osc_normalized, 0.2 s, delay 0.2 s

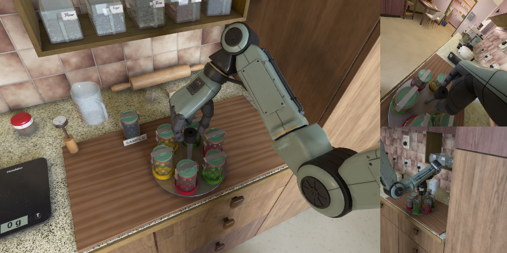R 560 89 156, 1 0 -100, 7 100 0, 25, tips 20 26 149, 20 87 150, 8 53 89, -14 48 80. Base. Camera 185 336 654, 58 -38 -73, -51 -86 4

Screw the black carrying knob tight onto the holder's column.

[0.000, 0.000, 0.000, 0.000, 0.000, 0.000, 0.56, 0.000, 0.000, 0.000, 0.000, 0.000, 0.000, 0.000, 0.000, 0.000, 0.000, 0.000, 0.000, 0.000, 0.000, 0.000]
